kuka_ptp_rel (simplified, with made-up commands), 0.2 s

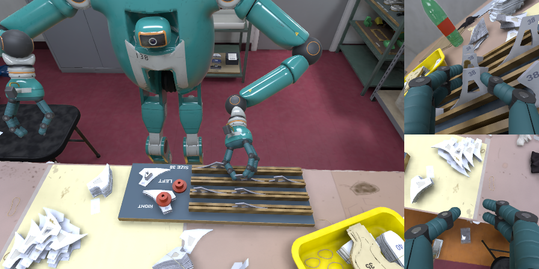R joints 23 66 -10 133 51 -88 123, 434 -321 187, 54 0 -84, 22 -96 14, 33, tips 0 -26 145, 12 25 146, -12 25 147. L joints 28 63 -60 118 -33 -61 155, 492 282 80, 95 4 -30, -14 -81 -57, 26, tips 0 22 145, 12 -21 147, -12 -21 147. Torso joints 481. Base. Camera 913 195 716, -67 -4 -74, -4 100 -1

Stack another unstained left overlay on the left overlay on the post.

R: GRIP(33.6)
L: PTP_REL {A1 0.26, A2 0.91, A3 0.60, A4 0.75, A5 1.12, A6 0.17, A7 -0.42}
L: GRIP(23.9)
